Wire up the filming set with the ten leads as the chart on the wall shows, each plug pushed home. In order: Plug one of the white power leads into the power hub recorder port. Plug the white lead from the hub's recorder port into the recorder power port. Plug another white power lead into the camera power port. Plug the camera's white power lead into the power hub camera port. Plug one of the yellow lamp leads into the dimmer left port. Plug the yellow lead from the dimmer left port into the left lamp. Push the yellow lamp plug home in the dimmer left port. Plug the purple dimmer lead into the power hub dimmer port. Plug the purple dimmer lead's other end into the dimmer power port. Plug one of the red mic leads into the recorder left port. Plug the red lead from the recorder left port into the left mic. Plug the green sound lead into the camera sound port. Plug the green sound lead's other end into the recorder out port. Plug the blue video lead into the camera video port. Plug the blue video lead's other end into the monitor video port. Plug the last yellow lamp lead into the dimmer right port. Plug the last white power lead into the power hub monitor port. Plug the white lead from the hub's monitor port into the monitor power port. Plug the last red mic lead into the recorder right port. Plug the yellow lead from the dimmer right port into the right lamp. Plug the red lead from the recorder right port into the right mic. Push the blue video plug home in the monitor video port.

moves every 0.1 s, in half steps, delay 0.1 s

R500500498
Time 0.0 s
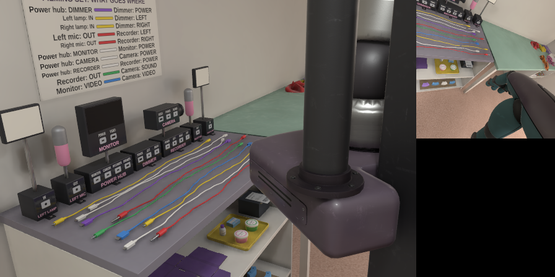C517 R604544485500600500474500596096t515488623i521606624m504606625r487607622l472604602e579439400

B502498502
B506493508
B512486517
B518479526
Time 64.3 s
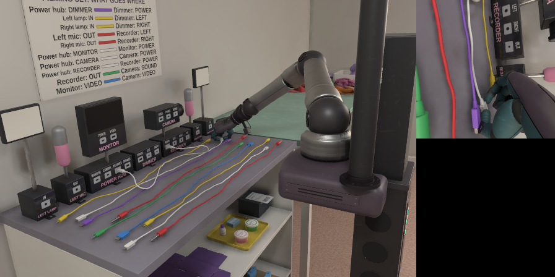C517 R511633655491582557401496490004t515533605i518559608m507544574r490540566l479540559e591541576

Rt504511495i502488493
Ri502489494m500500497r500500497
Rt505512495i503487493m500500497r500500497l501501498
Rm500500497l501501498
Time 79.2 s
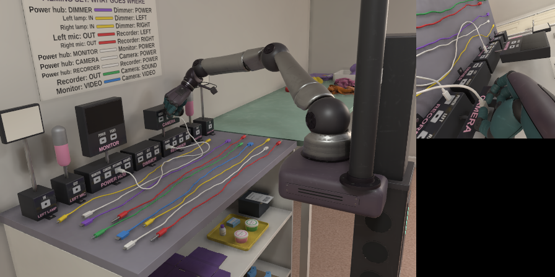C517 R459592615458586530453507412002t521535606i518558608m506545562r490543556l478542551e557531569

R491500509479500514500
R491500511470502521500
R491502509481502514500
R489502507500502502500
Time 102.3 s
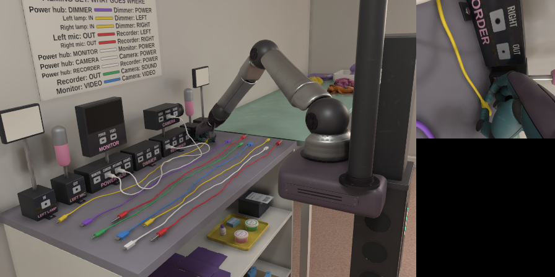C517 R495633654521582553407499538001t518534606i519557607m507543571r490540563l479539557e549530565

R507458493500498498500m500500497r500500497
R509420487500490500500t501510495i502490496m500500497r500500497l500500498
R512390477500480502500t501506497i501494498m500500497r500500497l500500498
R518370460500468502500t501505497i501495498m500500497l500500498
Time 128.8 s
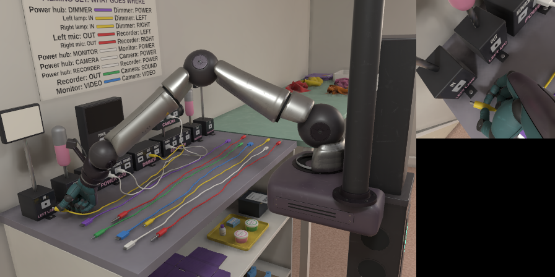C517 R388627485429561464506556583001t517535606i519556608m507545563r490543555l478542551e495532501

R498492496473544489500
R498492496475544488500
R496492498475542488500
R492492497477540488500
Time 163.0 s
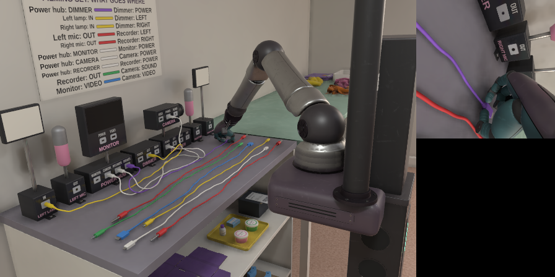C517 R518633648531586540416505555005t518532606i518560607m507544570r490540563l479539556e549530551

R500460496500498500500t501513494m500500497r500500497l500500498
R497424488500490500500e518452478
R494388481500480500500t501509495i497491494m500500497r500501497l500500498e541432470
R489368463500468500500t501505497i496494496m500500497l500501498e562420462
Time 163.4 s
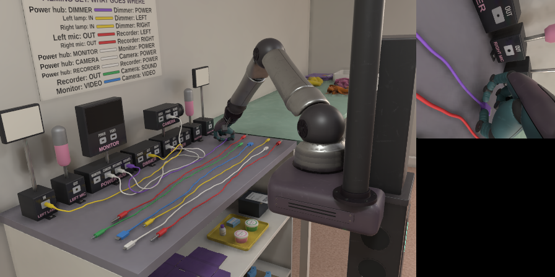C517 R518627647530586540415505553004t518533606i523559608m507544567r490540560l479539554e552524548

R481364446500460500500m500500497r500501498e575416455
R471372423500454500500t501506497i500492496m500501498r500501498l500501499e577418449
R463384404500452500500t500508496i501490495m500501498l500501499e572422445
R456400389500452500500t501509495i502489494r499501499
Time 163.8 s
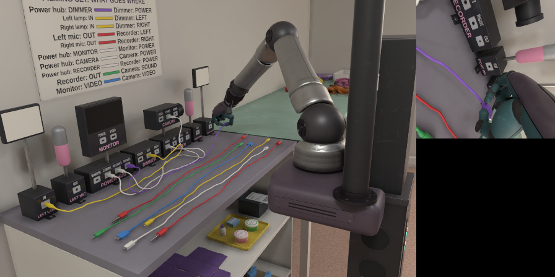C517 R514607640521586546406505534005t518533607i518560608m507544564r490541557l479540552e563511540

R449414379500452500500t501511494i503488493r499501499l500501499
R442428372498452500500t501512493i503487492
R434438369498450500500t501513493i502486492r500501499
R426452368498450500500t501514493i501485491
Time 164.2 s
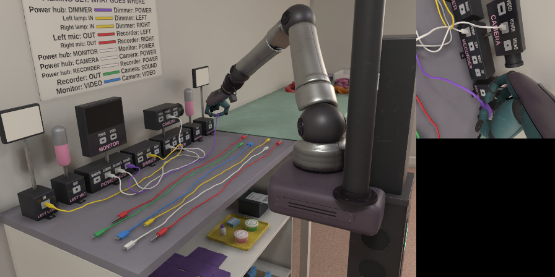C517 R505594622509586550401505510005t518533606i521560608m507545563r490542556l478541551e571502531

R420462368498450500500
R414474369500452500500
R410482371500452500500
R408490373500452500500t501513493i503486492
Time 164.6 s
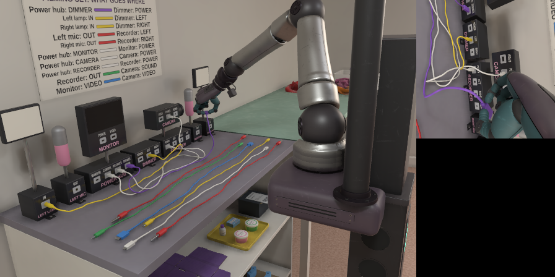C517 R492588602496586551402506483005t518533607i518560608m507545563r490543556l478542551e573498526

R407492375498452500500t501512494i503487493
R405496374498452500500t500507496i501491495
R403500376498452500500t501506497i500492496
R401518384500452500500e462520522
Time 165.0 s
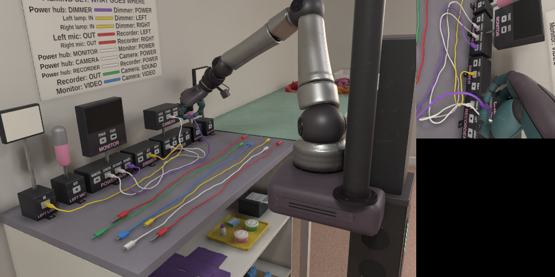C517 R477587583484586548409506459005t518532607i519560609m507545563r490543556l478542551e571498526

R397536398500452500500e448534539
R399566422500452502500t500507497e438560562
R404590449500452502500e432584582
R416614480500452500500i501491495
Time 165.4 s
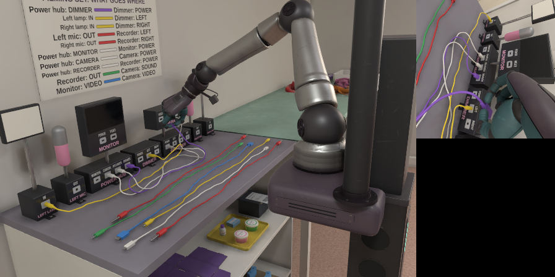C517 R460593568473586542423506437005t518532607i519560609m507545563r490543556l478542551e562505534

R423626503500454500500t500509495i501490494
R430628517500460500500t501510495i502489494
R435622524500468500500t501512494i503488493
R443598525500478500500t501513493i503486492
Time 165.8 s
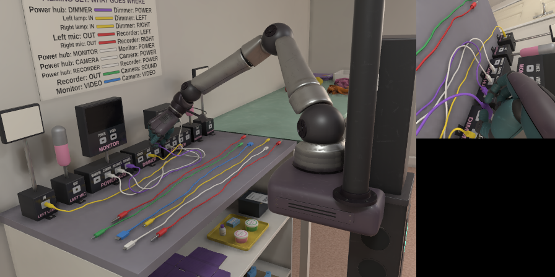C517 R447612568464587534440506420005t518532607i519559609m507545563r490543556l478541551e551524548

R454570522t501515492i501485490
R468538515
Rt503513494i496488492
Rt503508496i498491494
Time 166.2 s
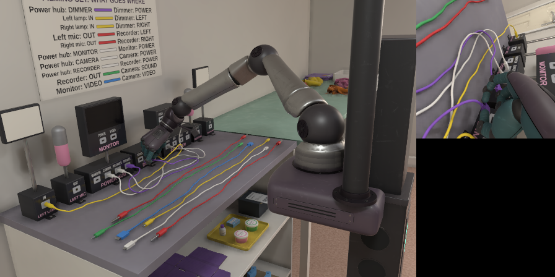C517 R440623571461587531446506416004t517533607i522559609m507545563r490543556l478542551e545534551

R500500500t502507497i496493495
Rt501507496i494495497
Rt499503499i499498501
Rt499500503i500500504m500499512r500497510l501498509
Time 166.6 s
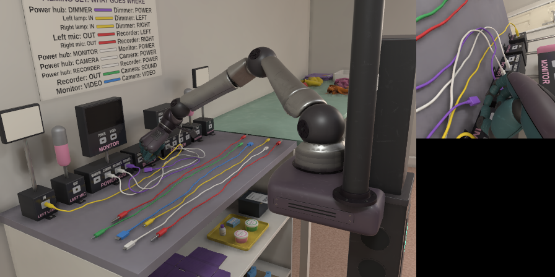C517 R439624572461587531446506416000t518539604i520552604m507545563r490543556l478541551e544535551

Rt500500503i500499503
Rt500503502
Rt500501499i500499499l500500502
Rt501506496i501494496m500500499r500501500l500500499
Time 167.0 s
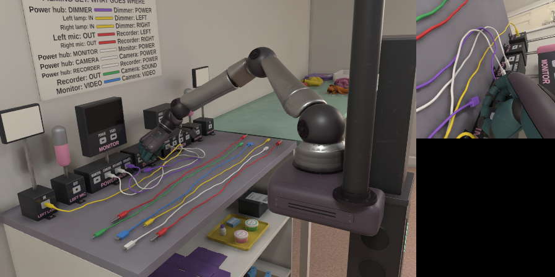C517 R439624572461587531446506416000t518540607i519552608m507544574r490540565l479539559e544535551

R509492495t500503497i500498497l500500499
R519482488t500494500i499508500m499500500
R536464477t499488500i497517501r500500501l500500501
R551450467t500487501i498517501m500500501
